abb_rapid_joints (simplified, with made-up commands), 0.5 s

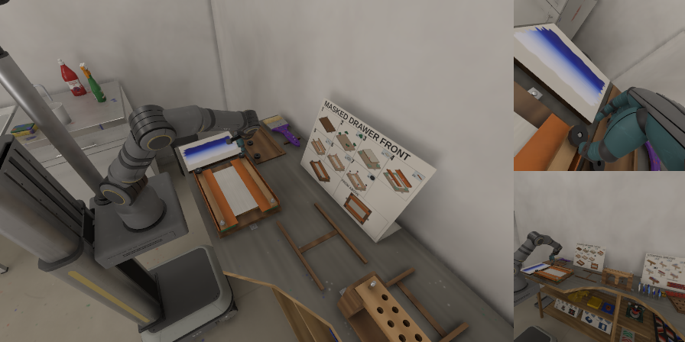R joints 39 34 48 97 14 54 -90, 480 97 91, 0 0 -100, 9 100 0, 23, tips 12 14 104, 13 65 106, 5 36 62. Torso joints 513. Base. Camera 233 -615 703, 28 65 -71, 89 -45 -5
MoveAbsJ [39.0,34.2,48.5,96.7,14.3,54.3,-90.0], v10, fine, tool0;
g_MoveTo 23.4;
Set_thumb [12.4,14.5,104.3];
Set_index [12.7,64.5,105.6];
Set_middle [5.4,36.5,62.2];
Set_torso [513.0];
Set_base [0.0,0.0,0.0];

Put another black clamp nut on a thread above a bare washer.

MoveAbsJ [19.6,47.5,43.3,72.6,6.7,60.3,-80.8], v200, fine, tool0;
g_MoveTo 23.3;
Set_thumb [12.6,14.6,104.3];
Set_index [13.2,65.3,105.6];
Set_middle [5.4,37.0,61.7];
Set_base [-0.2,0.0,0.0];
